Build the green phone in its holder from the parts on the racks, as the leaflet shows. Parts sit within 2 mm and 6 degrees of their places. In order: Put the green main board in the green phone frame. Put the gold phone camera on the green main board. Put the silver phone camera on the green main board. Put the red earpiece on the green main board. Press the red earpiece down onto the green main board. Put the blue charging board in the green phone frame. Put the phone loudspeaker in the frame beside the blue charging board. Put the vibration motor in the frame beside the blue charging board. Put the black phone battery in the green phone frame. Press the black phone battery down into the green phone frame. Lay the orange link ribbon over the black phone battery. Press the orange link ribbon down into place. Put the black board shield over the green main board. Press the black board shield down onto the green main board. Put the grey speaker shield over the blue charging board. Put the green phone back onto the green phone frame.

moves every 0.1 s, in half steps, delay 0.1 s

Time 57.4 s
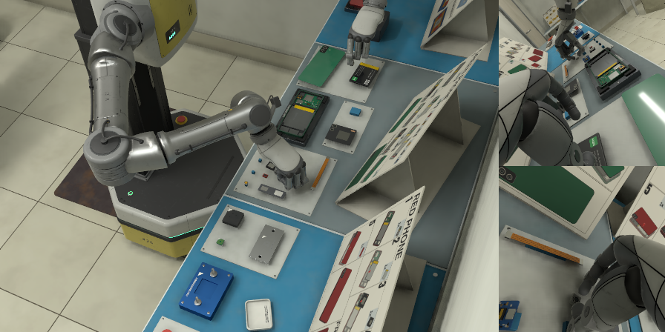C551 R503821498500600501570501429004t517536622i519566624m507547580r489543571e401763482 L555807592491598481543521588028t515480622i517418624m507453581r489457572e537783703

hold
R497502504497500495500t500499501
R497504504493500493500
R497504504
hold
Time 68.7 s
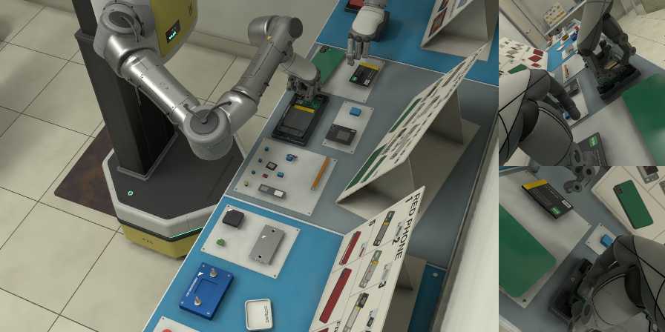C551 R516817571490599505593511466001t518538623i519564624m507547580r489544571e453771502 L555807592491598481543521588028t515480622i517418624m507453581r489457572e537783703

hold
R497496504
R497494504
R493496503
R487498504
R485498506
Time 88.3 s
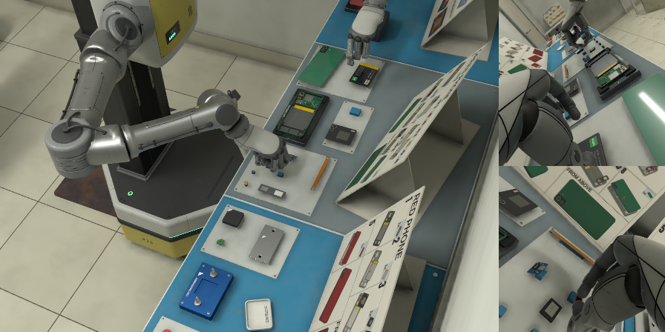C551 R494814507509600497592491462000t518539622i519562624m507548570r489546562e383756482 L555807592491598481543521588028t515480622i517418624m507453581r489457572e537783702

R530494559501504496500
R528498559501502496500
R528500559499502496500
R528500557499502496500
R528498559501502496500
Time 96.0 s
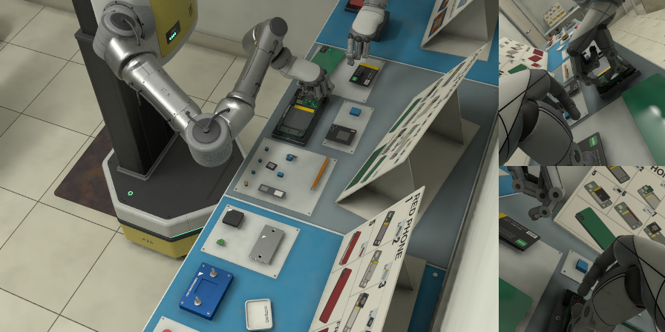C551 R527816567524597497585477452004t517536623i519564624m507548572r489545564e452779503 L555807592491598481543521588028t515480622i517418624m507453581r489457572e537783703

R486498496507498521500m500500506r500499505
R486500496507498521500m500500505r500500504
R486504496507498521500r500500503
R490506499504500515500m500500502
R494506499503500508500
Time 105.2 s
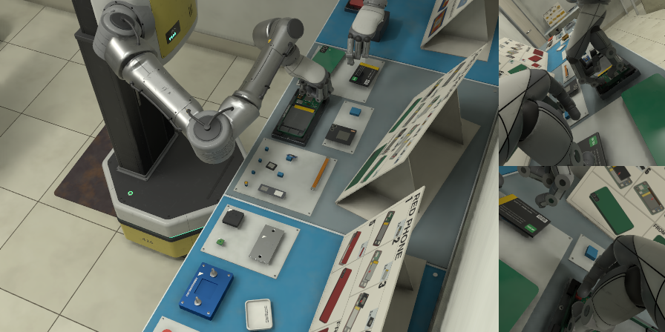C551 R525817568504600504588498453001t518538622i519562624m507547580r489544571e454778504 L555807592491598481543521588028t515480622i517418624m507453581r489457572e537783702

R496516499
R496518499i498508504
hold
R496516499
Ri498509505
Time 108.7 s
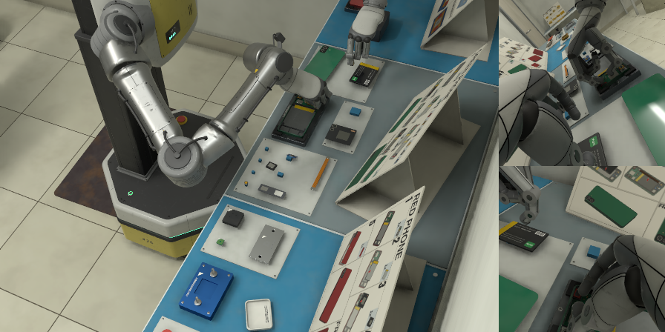C551 R524817567515593534589503454003t518538622i518566625m507547580r489544571e438787496 L555807592491598481543521588028t515480622i517418624m507453581r489457572e537783702

R499502510478498515500
R499506506482500510500i500499499
R497506504489500505500
R496506501
hold
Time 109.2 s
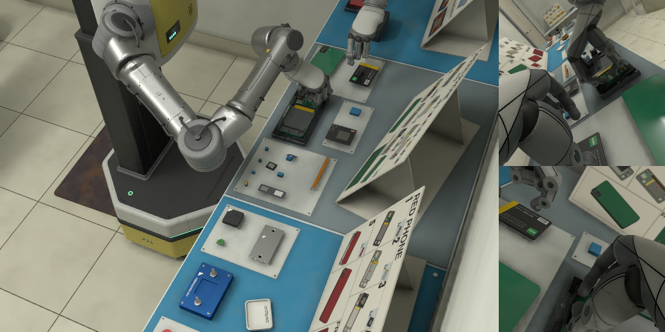C551 R524817568504598518588505454002t518538622i519564624m507547580r489544571e448781501 L555807592491598481543521588028t515480622i517418624m507453581r489457572e537783703

R498504502
R498504502
Ri500500501
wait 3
Ri499502501
hold
hold
R498504500i499502502
R498506500
hold
R498506502i499503502
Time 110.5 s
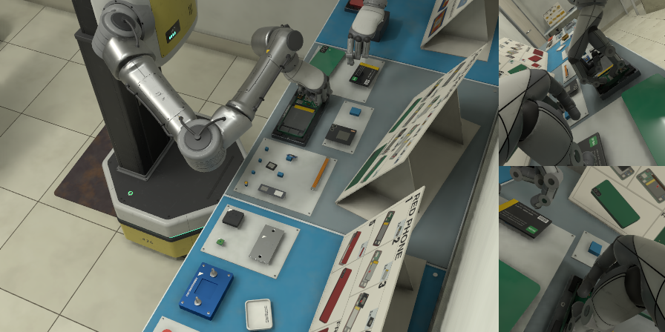C551 R524818568504598517589504454001t518538622i519562623m507547580r489544571e448781501 L555807592491598481543521588028t515480622i517418624m507453581r489457572e537783703

hold
Ri499504502
hold
R498500502i499505502
R498496500
R496488497i499504502e503510505
R494482497500500502500t500498500i499505501
R493478493493500503500t499495500i499504499
R492474483487500504500t499492500i500506498
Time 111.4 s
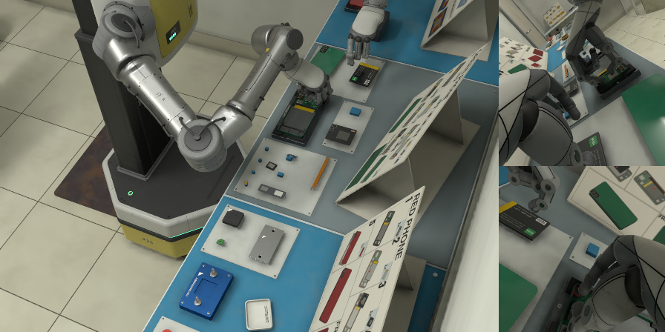C551 R524816568503598517589505454004t518537622i518567625m507547580r489544571e448780501 L555807592491598481543521588028t515480622i517418624m507453581r489457572e537783702

R486478468481500507500i500504499
R480484455474500511500
R477490448472498510500
R477494446470498510500
R477498446470500512500
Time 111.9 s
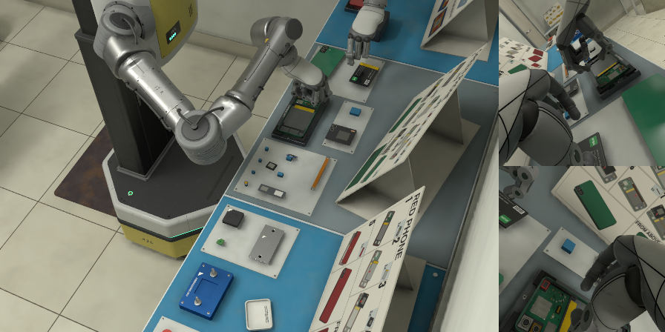C551 R520811557497600498588502453014t516530622i518572624m507547580r489544571e448770499 L555807592491598481543521588028t515480622i517418624m507453581r489457572e537783702

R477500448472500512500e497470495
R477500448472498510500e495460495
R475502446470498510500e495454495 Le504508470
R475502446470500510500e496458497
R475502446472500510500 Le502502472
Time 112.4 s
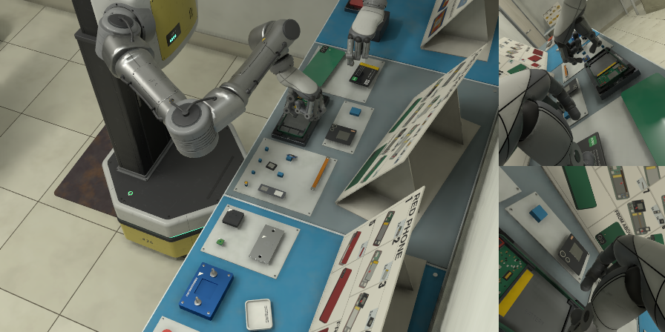C551 R514811540487595471589498454014t516529622i518572624m507547580r489544571e444758496 L555807592491598481543521588028t515480622i517418624m507453581r489457572e537784702

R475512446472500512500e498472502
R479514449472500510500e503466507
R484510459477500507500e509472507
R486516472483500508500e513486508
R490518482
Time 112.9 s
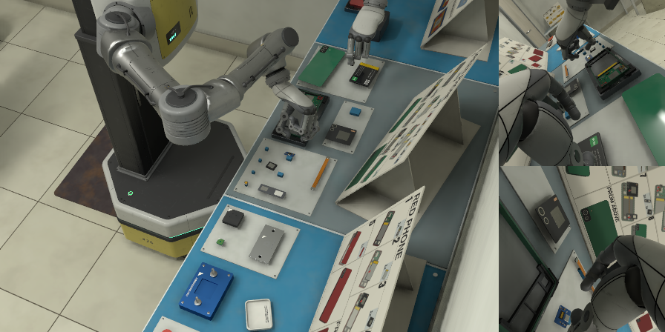C551 R508812525479583449589495455014t516529622i518572624m507547580r489544571e442747496 L555807592491598481543521588028t515480622i517418624m507453581r489457572e537783702

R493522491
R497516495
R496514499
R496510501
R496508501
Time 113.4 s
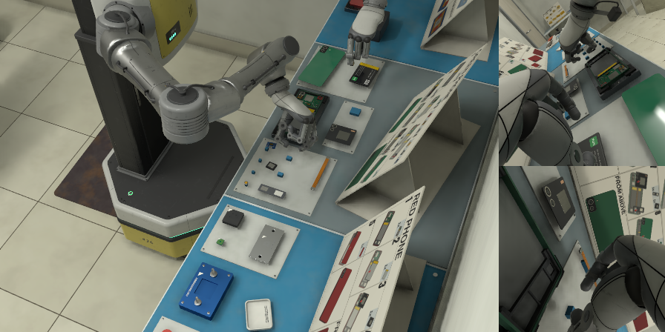C551 R507817522477581446589495455014t516529622i518572624m507547580r489544571e442747496 L555807592491598481543521588028t515480622i517418624m507453581r489457572e537783702

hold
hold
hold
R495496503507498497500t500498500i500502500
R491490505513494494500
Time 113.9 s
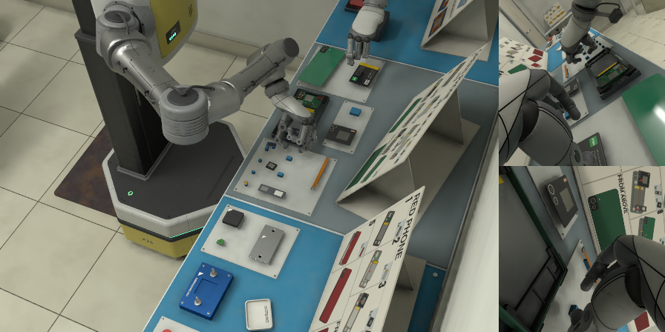C551 R506817522478581446590495456014t516529622i518573624m507547580r489544571e442748495 L555807592491598481543521588028t515480622i517418624m507453581r489457572e537783702

R483488508521492491500
R479490509528492488500
R472494512530490486500
R466498515532490486500
R463500517532490486500
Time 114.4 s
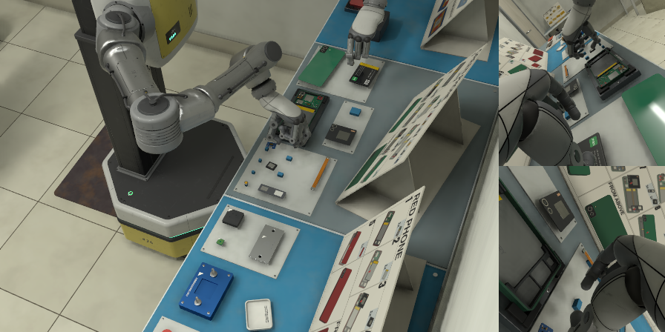C551 R502815525490593464592495462017t516528622i518574624m507547580r489544571e428746489 L555807592491598481543521588028t515480622i517418624m507453581r489457572e537783702

R465504517532490488500
R467506516532490488500
R470508514530492488500
R474508512526494489500
R480510509519494493500
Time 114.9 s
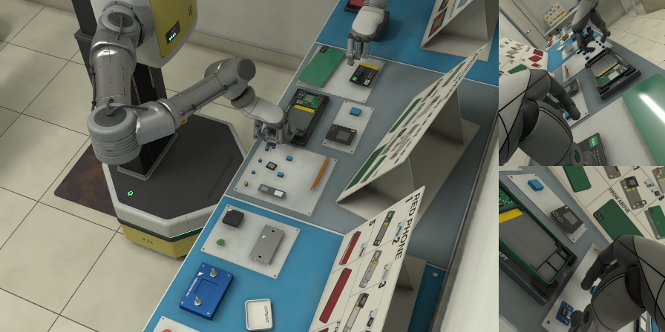C551 R494817529503600491595494469017t516528622i518574624m507547580r489544571e406747483 L555807592491598481543521588028t515480622i517418624m507453581r489457572e537783702

R487512506511496495500
R493514505
R495512503
R497508504
hold
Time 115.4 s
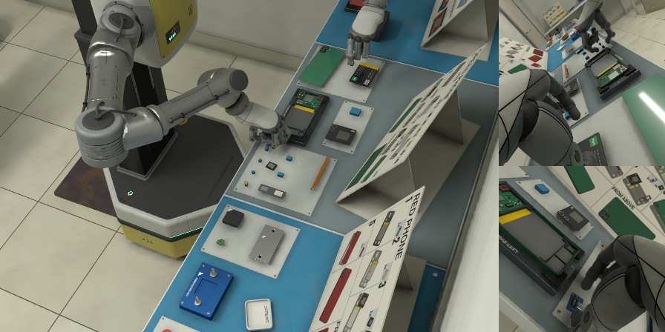C551 R492820530506600497595494470017t516528622i518574624m507547580r489544571e399748483 L555807592491598481543521588028t515480622i517418624m507453581r489457572e537783702

hold
R500504502502500502500
R500508500
R500510500502500502500
hold
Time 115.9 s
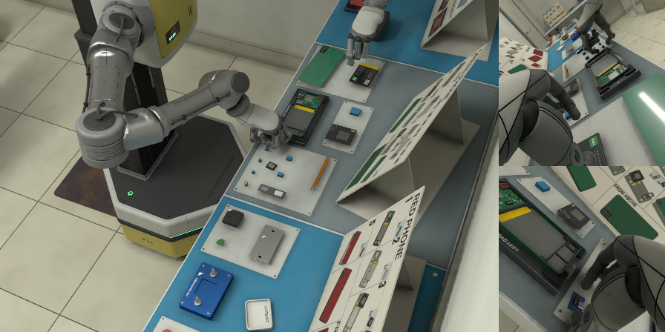C551 R492821530505600498595495470017t516528622i518574624m507547580r489544571e399748483 L555807592491598481543521588028t515480622i517418624m507453581r489457572e537783702

R497504504
R497504504
hold
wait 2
Rt501503500i500496500
Rt501504500i500495500
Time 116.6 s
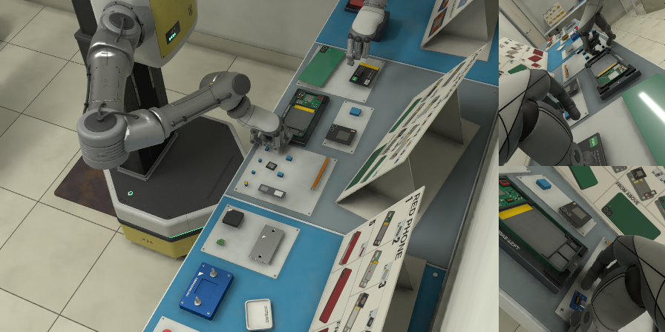C551 R492822530504600499595496470017t516528622i518574624m507547580r489544571e400749482 L555807592491598481543521588028t515480622i517418624m507453581r489457572e537783702

Rt501504500i500495500
Rt501504501i501495500
Rt501504501i501495500
Rt501505500i501495500
Rt500502499i500498499
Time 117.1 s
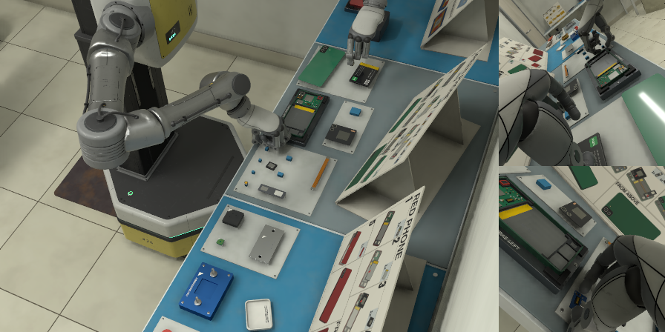C551 R492822530504600499595496470008t517533623i519568624m507547580r489544571e400749482 L555807592491598481543521588028t515480622i517418624m507453581r489457572e537783702

Rt500505498i500495497m500500498r500500498
Rm500500496r500500497
Rt501506498i501494497r500500497
Ri501494498m500500497r500500497
Rm500500497r500500497
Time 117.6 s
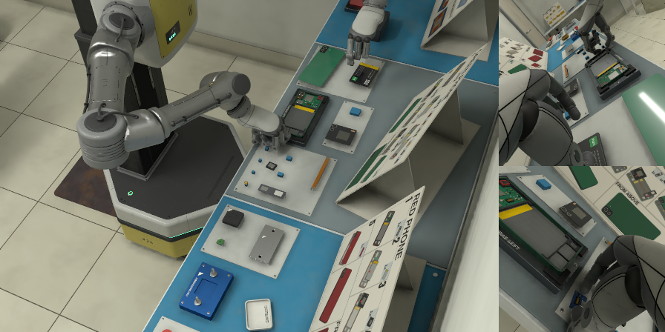C551 R492822530504600499595496470008t517533622i518568624m507547577r489544569e400749482 L555807592491598481543521588028t515480622i517418624m507453581r489457572e537783702

hold
Rm500500497r500501497
R498498502
R498494502t500506498m500500497r500501497
R498492502
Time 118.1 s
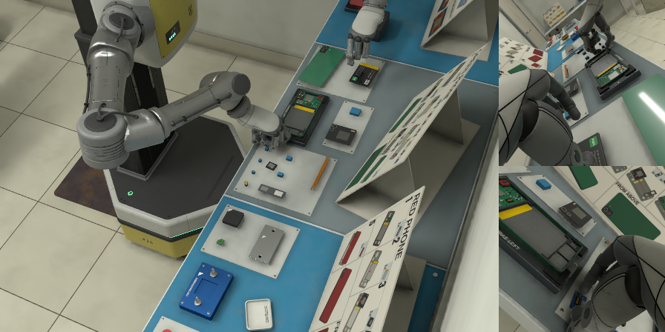C551 R492822530504600499595496470008t517533622i518568624m507547572r489545564e400749482 L555807592491598481543521588028t515480622i517418624m507453581r489457572e537783702

R498488502
R497486504
R497488504
hold
hold
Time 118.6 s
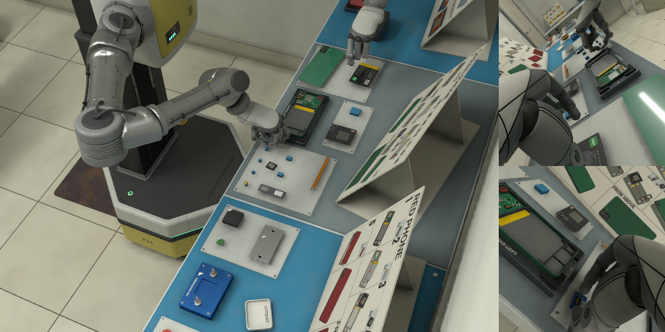C551 R492818530504600499595496470008t517533622i518568624m507547570r489545562e399747483 L555807592491598481543521588028t515480622i517418624m507453581r489457572e537783702

hold
hold
R500494502
R499488504
R501486504
R503484505
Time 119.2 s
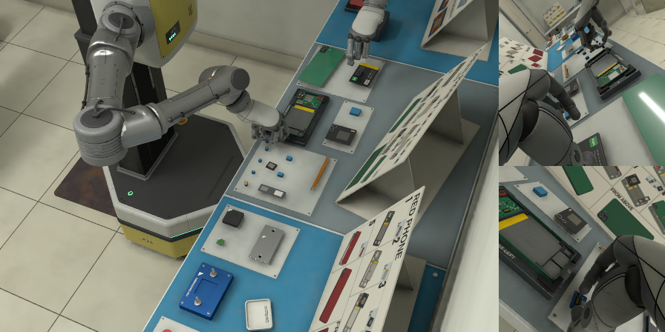C551 R493817530504600499595496470008t517533622i518568624m507547570r489545562e399747483 L555807592491598481543521588028t515480622i517418624m507453581r489457572e537783702

R507484507502504498500
R511486510507508497500
R520488513508510497500
R528490516511512495500
R534496519513514494500
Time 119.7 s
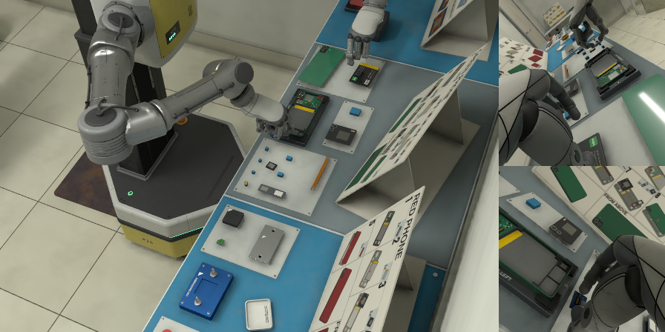C551 R497813532506600504593495464008t517533622i518568624m507547570r489545562e402746483 L555807592491598481543521588028t515480622i517418624m507453581r489457572e537783702

R532502517513514494500e554520504
R526506514511512495500
R518508513507508497500
R516510512502504498500
R516508512500502498500
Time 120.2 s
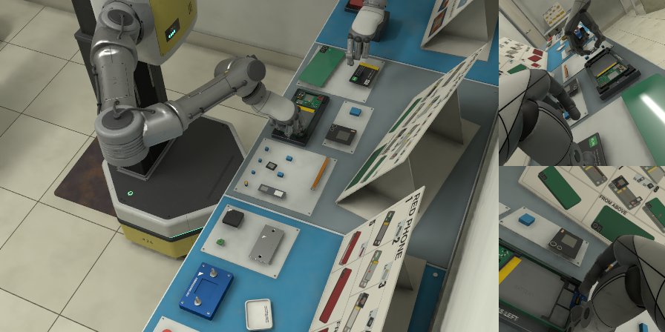C551 R505813536511599512589496454008t517533622i518568624m507547570r489545562e410749483 L554807592491598481543521588028t515480622i517418624m507453581r489457572e537782703

R511510510
R507510507
R503506505
R499504504t500506499i501493497m500501499r500501499
R497504504
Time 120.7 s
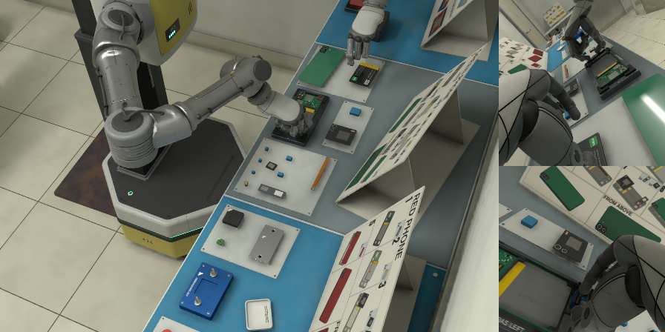C551 R508816538511599512589495454008t517533622i518568624m507547570r489545562e414751484 L555807592491598481543521588028t515480622i517418624m507453581r489457572e537782703

hold
Rt500506498
hold
hold
R500502502503500505500
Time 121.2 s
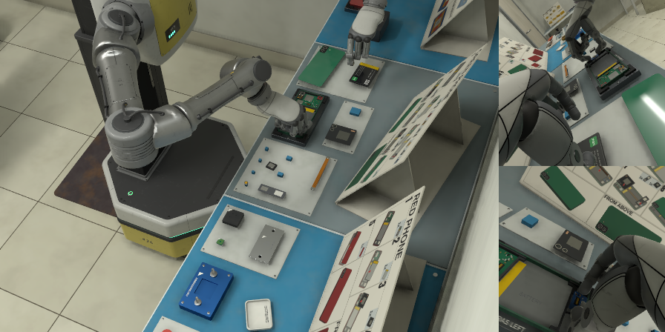C551 R508816538512599512589495454009t517533623i518567624m507548569r489546561e414751484 L555807592491598481543521588028t515480622i517418624m507453581r489457572e537782703

R500504502505498507500t500506498
R500506502503498505500t500506498
R498504502502500502500t500506498
R498504502t500506498
Rt500506498
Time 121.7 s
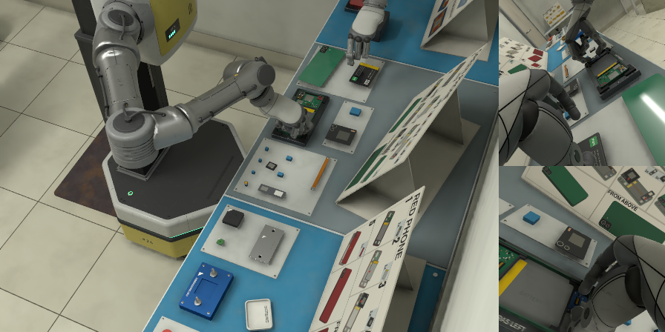C551 R508817538508599515589500455009t517533623i518567624m507548569r489546561e414751484 L555807592491598481543521588028t515480622i517418624m507453581r489457572e537782703

R497502504t500506498
Rt500506498
Rt500506498
Rt500506498
Rt500506498
R498502502t500506498
Rt500506498
R498502502t500506498
R498502502t500506498
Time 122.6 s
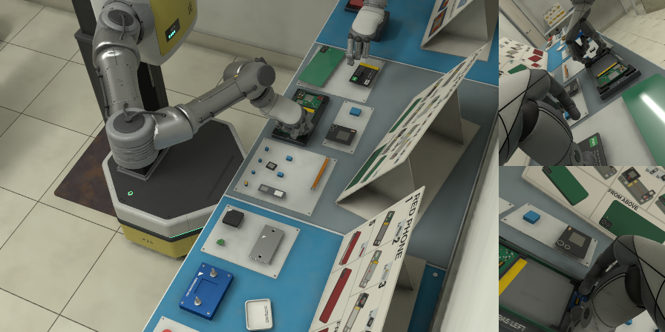C551 R508817538508599515589500455009t517533623i518567624m507548569r489546561e415752484 L555807592491598481543521588028t515480622i517418624m507453581r489457572e537782703

Rt500506498i501494498
Rt500506498
Rt500507498
Rt500506498
R495502503t500506498
